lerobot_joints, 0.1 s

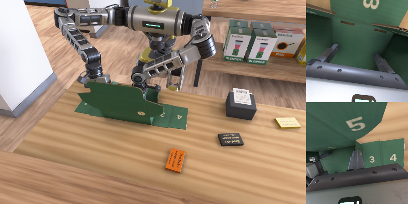R joints 103 38 -111 98 -88 59 -126, 505 -122 95, 24 19 -95, 13 -98 -17, 0. L joints 99 15 -119 93 -81 63 -11, 429 38 15, 0 0 -100, 100 8 0, 109. Torso joints 357. Base. Camera 1070 308 711, -69 -22 -68, -31 95 0
{"right_j1.pos": 103.4, "right_j2.pos": 37.6, "right_j3.pos": -111.3, "right_j4.pos": 98.4, "right_j5.pos": -87.5, "right_j6.pos": 59.1, "right_j7.pos": -126.2, "right_grip.pos": 0, "left_j1.pos": 99.4, "left_j2.pos": 14.8, "left_j3.pos": -118.9, "left_j4.pos": 93.1, "left_j5.pos": -81.2, "left_j6.pos": 63.3, "left_j7.pos": -11.4, "left_grip.pos": 99, "t1.pos": 356.8, "forward.pos": 0.0, "left.pos": 0.0, "turn_left.pos": 0.0}

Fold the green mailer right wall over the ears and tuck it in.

{"right_j1.pos": 103.3, "right_j2.pos": 39.0, "right_j3.pos": -112.0, "right_j4.pos": 101.7, "right_j5.pos": -89.5, "right_j6.pos": 58.3, "right_j7.pos": -123.8, "right_grip.pos": 0, "left_j1.pos": 98.4, "left_j2.pos": 14.5, "left_j3.pos": -119.7, "left_j4.pos": 92.7, "left_j5.pos": -82.2, "left_j6.pos": 62.3, "left_j7.pos": -10.6, "left_grip.pos": 100, "t1.pos": 355.9, "forward.pos": 0.0, "left.pos": 0.0, "turn_left.pos": 0.0}
